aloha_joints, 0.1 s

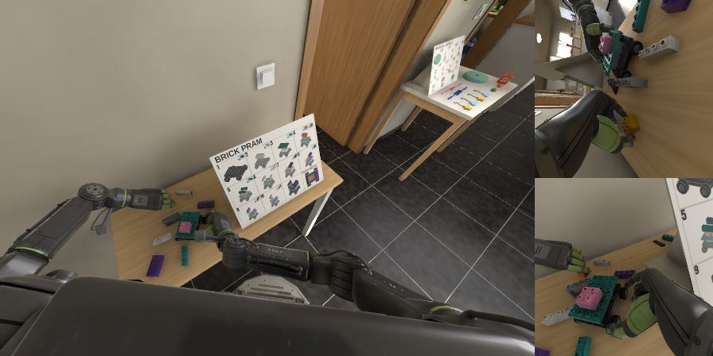R joints 26 -3 -87 84 -20 -49 120, 310 268 792, -2 74 -68, 100 2 0, 54, tips 17 0 124, 15 93 125, 6 44 73, -10 41 65, -22 40 59. L joints -8 59 -3 76 112 -62 -134, 392 455 784, 53 -2 -85, 3 100 0, 22, tips 15 -21 125, 15 -73 126, 7 -43 74, -10 -40 66, -22 -39 60. Torso joints 464. Base. Camera 94 12 1424, 59 6 -81, 11 -99 0
[-0.140, 1.027, -0.048, 1.330, 1.948, -1.082, -2.336, 0.23, 0.015, -0.021, 0.125, 0.015, -0.073, 0.126, 0.007, -0.043, 0.074, -0.010, -0.040, 0.066, -0.022, -0.039, 0.060, 0.449, -0.057, -1.513, 1.460, -0.357, -0.852, 2.090, 0.56, 0.017, 0.000, 0.124, 0.015, 0.093, 0.125, 0.006, 0.044, 0.073, -0.010, 0.041, 0.065, -0.022, 0.040, 0.059, 0.464, 0.000, 0.000, 0.000]

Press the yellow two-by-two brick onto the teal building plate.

[-0.139, 1.027, -0.048, 1.330, 1.948, -1.083, -2.336, 0.16, 0.015, -0.025, 0.125, 0.015, -0.066, 0.126, 0.006, -0.044, 0.073, -0.010, -0.040, 0.066, -0.021, -0.040, 0.059, 0.448, -0.057, -1.514, 1.458, -0.360, -0.850, 2.091, 0.52, 0.015, 0.003, 0.124, 0.015, 0.091, 0.125, 0.006, 0.044, 0.072, -0.010, 0.041, 0.064, -0.021, 0.040, 0.059, 0.464, 0.000, 0.000, 0.000]
